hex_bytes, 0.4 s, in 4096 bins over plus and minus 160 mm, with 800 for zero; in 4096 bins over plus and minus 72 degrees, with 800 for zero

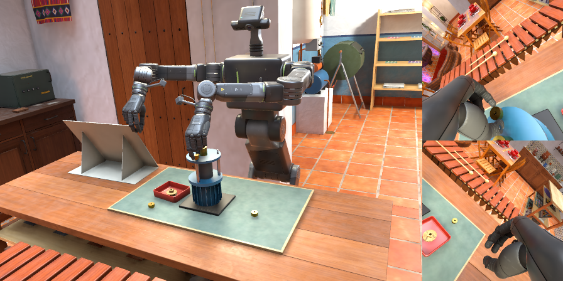R -322 403 1349, 0 100 0, -33 0 -94, 11, tips 15 34 124, 24 60 125, 6 60 125, -10 40 66, -21 39 60. L -87 444 1132, 0 100 1, 37 -1 93, 15, tips 16 -26 124, 16 -68 126, 6 -44 68, -10 -41 59, -22 -40 54. Base. Camera 1519, -2 33 94, 100 7 0

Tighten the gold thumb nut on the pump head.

7F57FF803800800800E2480080080080080080080080080080080080080080080081580880B8047FD4B8F008017A28008118567FE80080A8258017FF8397FE808819800800800
